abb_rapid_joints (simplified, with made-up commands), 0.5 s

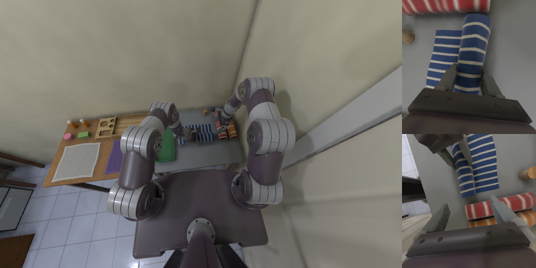R joints 5 39 39 73 33 35 57, 480 -154 164, -1 31 -95, 100 0 -1, 94. L joints -15 62 35 74 123 28 -19, 469 -15 43, 25 -48 -84, -96 -1 -28, 54. Torso joints 835. Base. Camera 9 -6 913, 49 -4 -87, -8 -100 0
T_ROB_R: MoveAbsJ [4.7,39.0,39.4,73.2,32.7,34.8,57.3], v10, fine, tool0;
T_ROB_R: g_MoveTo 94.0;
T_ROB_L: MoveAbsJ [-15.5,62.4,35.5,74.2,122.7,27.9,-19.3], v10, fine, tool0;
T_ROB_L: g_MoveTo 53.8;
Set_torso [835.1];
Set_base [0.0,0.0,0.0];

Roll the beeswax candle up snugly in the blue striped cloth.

T_ROB_R: MoveAbsJ [4.7,39.0,39.4,73.3,32.7,34.8,57.3], v10, fine, tool0;
T_ROB_L: MoveAbsJ [-12.2,83.9,0.2,73.2,56.5,36.2,53.7], v300, fine, tool0;
T_ROB_L: g_MoveTo 40.1;
Set_base [0.1,0.0,0.0];
